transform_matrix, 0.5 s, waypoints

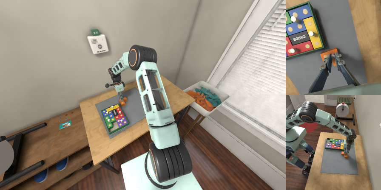R 613 61 61, 1 1 -100, 99 14 1, 14. Base. Camera -5 104 703, 65 -27 -71, -39 -92 0
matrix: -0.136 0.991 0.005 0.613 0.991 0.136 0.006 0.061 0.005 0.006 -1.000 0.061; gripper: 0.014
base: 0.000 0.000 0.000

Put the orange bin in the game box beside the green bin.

matrix: 0.029 1.000 0.003 0.601 1.000 -0.029 0.010 0.067 0.010 0.003 -1.000 0.125; gripper: 0.000
